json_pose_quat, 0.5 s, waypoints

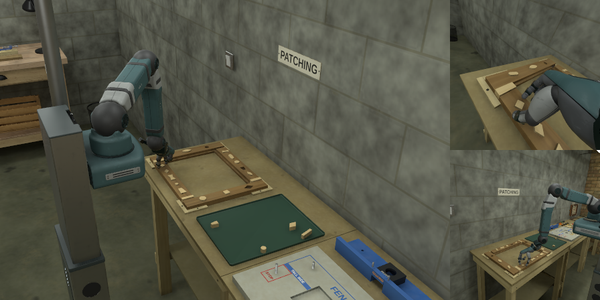R 377 416 37, -14 33 -93, 91 41 1, 20, tips 15 21 124, 15 70 126, 7 44 71. Base. Camera -255 -1377 1073, 42 78 -46, 88 -47 0
{"arm": {"position": [0.377, 0.416, 0.037], "rotation": [0.152, -0.535, -0.825, -0.104], "gripper": 0.020, "thumb": [0.015, 0.021, 0.124], "index": [0.015, 0.070, 0.126], "middle": [0.007, 0.044, 0.071]}, "base": [0.000, 0.000, 0.000]}

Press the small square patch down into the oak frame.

{"arm": {"position": [0.375, 0.415, 0.050], "rotation": [0.151, -0.534, -0.825, -0.103], "gripper": 0.017, "thumb": [0.015, 0.024, 0.124], "index": [0.015, 0.069, 0.126], "middle": [0.006, 0.043, 0.074]}, "base": [0.000, 0.000, 0.001]}
